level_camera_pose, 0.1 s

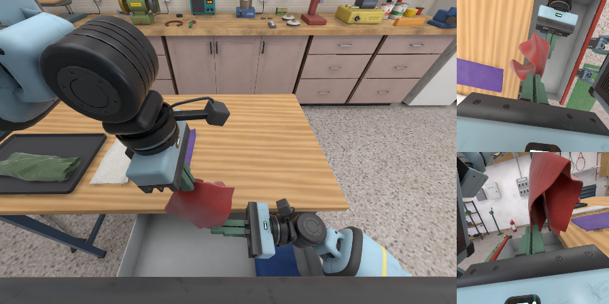R -27 411 134, -99 -11 0, 0 -1 100, 2. L -75 277 170, 15 99 4, -1 5 -100, 3. Base. Head 0 49. Camera 1356, 0 75 66, 100 0 0
R493603284401489500500499600002 L481569293515599504499505400003 B500500500 E500500

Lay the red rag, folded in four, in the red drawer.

R494601284400493500500499600000 L481570293515599505499505400006
